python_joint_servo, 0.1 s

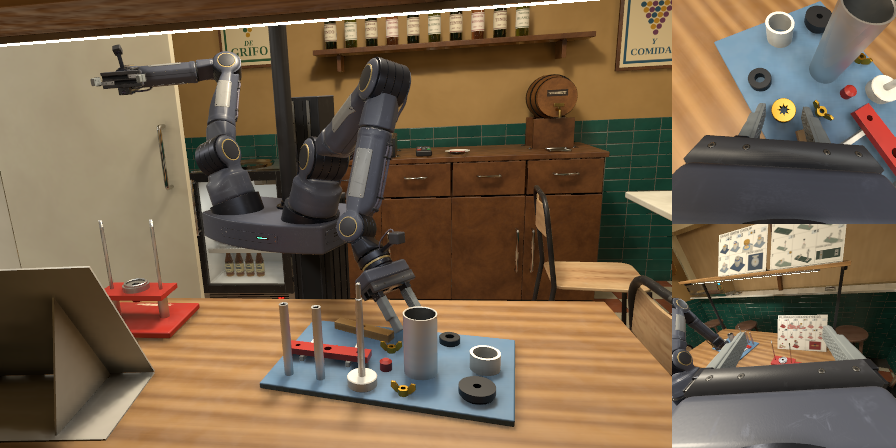R joints -2 -32 -43 103 50 87 89, 271 -354 559, 70 71 -7, 71 -71 -3, 110. L joints 55 40 8 116 38 -44 151, 337 578 48, 23 64 -73, 94 -34 0, 51. Torso joints 572. Base. Camera 1171 990 491, -80 -55 -25, -55 83 -5
right.servo_j([-0.032, -0.559, -0.750, 1.802, 0.864, 1.514, 1.555])
right.gripper.move(0.110)
left.servo_j([0.965, 0.695, 0.138, 2.032, 0.658, -0.769, 2.642])
left.gripper.move(0.051)
torso.move(0.572)
base.move(0.000, 0.000, 0.000)

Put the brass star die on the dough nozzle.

left.servo_j([0.977, 0.730, 0.134, 1.988, 0.641, -0.757, 2.642])
